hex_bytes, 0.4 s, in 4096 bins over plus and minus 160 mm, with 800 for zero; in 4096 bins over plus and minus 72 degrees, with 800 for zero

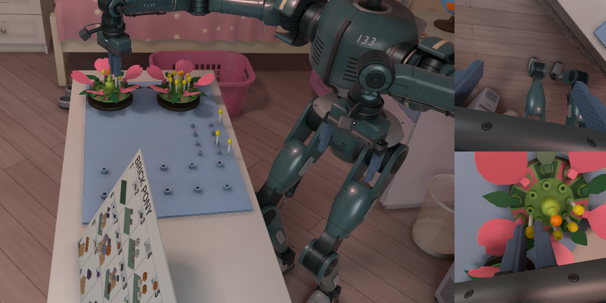R -267 734 1299, 0 100 0, -70 0 72, 11. L 308 600 777, 0 100 0, -67 0 74, 110. Base. Camera 858, 6 61 79, 99 -10 0

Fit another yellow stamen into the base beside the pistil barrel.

8098078198037FA800FFF800800800800800800000800800800
